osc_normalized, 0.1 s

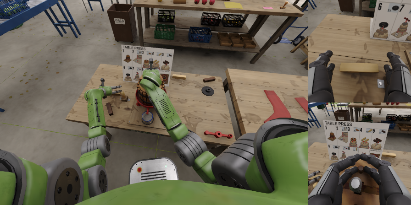R 640 -49 276, 85 -8 -52, -9 -100 1, 0, tips 18 -5 146, 18 8 146, -18 17 147, -18 -11 147. L 709 271 76, 75 -12 -65, -16 -99 0, 126, tips 18 74 146, 18 -74 146, -18 -73 147, -18 74 147. Base. Camera 102 -7 765, 53 -6 -84, -11 -99 0

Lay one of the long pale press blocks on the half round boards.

[-0.007, 0.007, -0.022, -0.021, -0.060, 0.007, 0.99, 0.000, 0.000, 0.000, 0.000, 0.000, 0.000, 0.000, 0.000, 0.000, 0.000, 0.000, 0.000, 0.010, 0.000, -0.049, 0.000, 0.000, 0.000, -1.00, 0.000, 0.000, 0.000, 0.000, 0.000, 0.000, 0.000, 0.000, 0.000, 0.000, 0.000, 0.000, 0.000, 0.000, 0.000]
